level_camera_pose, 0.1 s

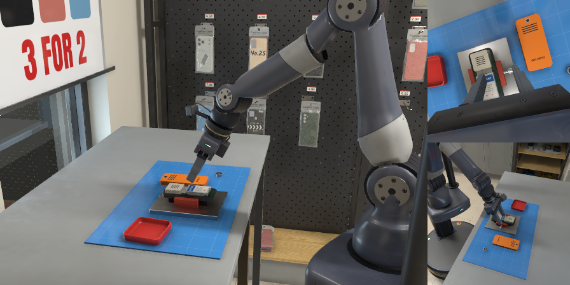R -48 439 1048, -43 90 9, 20 0 98, 52. Camera 518, 0 32 95, 100 0 0
R488610512457590509520500598052

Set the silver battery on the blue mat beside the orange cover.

R490609505457590509520500598052
